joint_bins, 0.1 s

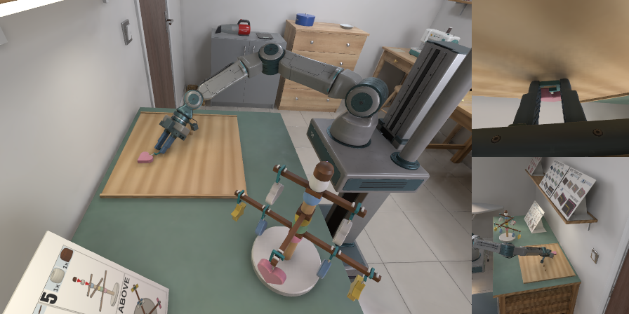R joints 43 82 62 75 -37 22 -47, 783 -2 25, 53 53 -66, -71 71 -1, 22. Torso joints 544. Base. Camera 587 721 597, -10 -76 -64, -99 6 8

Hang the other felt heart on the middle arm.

128 126 128 129 128 128 129 0 128 128 128 128
